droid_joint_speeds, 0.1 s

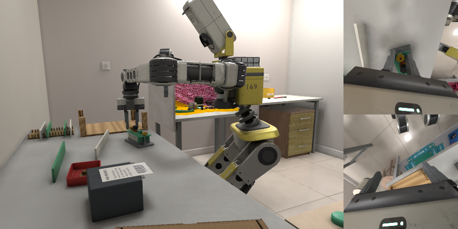R joints 100 52 -76 129 -71 103 -99, 309 -171 915, 0 0 -100, 0 100 0, 110. L joints 94 34 -95 98 -87 87 -22, 452 125 806, 0 0 -100, -100 -8 0, 29. Torso joints 260. Base. Camera 284 1124 1022, 0 -99 -17, -100 1 -2

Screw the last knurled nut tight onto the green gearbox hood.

[0.00, 0.00, 0.00, -0.01, 0.00, 0.00, 0.00, 0.00, -0.01, -0.01, 0.01, -0.05, 0.01, 0.00, 2.02, 0.74, -0.002, 0.000, 0.000, 0.00]
